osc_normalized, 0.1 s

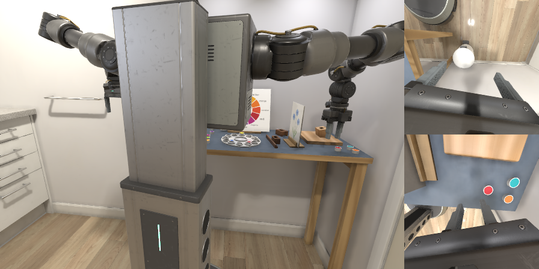R 494 -515 897, -1 1 -100, 47 -88 -1, 38. L 344 531 974, 0 0 -100, 0 100 0, 110. Base. Camera -554 -239 1170, 91 30 -28, 32 -95 0

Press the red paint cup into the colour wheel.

[0.046, -0.058, -0.055, 0.000, 0.000, 0.000, 0.31, 0.000, 0.000, 0.000, 0.000, 0.000, 0.000, -1.00, 0.000, 0.000, 0.000]
